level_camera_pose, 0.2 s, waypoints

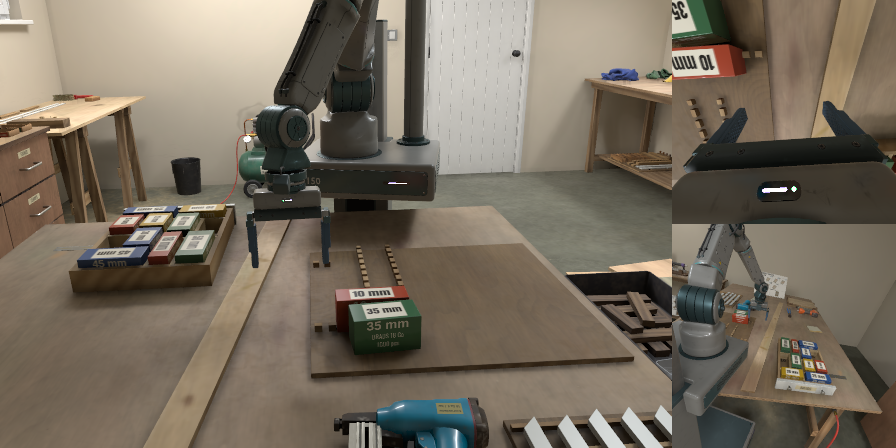R -90 378 891, 1 99 -10, -99 0 -10, 110. Base. Camera 485, -1 34 94, 100 3 0
R478594473501599490401500490110 B500500500

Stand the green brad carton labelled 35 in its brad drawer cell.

R488594464501600493401500489110
